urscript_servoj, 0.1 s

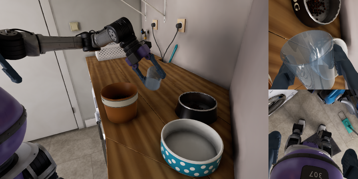R joints 110 2 -81 90 -70 99 -89, 371 63 276, 0 0 -100, 0 -100 0, 100. L joints 67 69 -56 99 64 -74 -55, 584 454 174, 58 8 -81, 81 11 58, 56. Torso joints 292. Camera 791 -14 398, -48 75 -46, 86 51 -6
servoj([1.9201, 0.0351, -1.4158, 1.5715, -1.2164, 1.7278, -1.5493]) # right
rq_move(0) # right
servoj([1.1671, 1.2042, -0.9699, 1.7334, 1.1129, -1.2932, -0.9591]) # left
rq_move(111) # left
set_torso([0.292])

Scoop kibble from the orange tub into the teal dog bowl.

servoj([1.2118, 1.2258, -0.9865, 1.8220, 1.1464, -1.4410, -1.1270]) # left
rq_move(127) # left
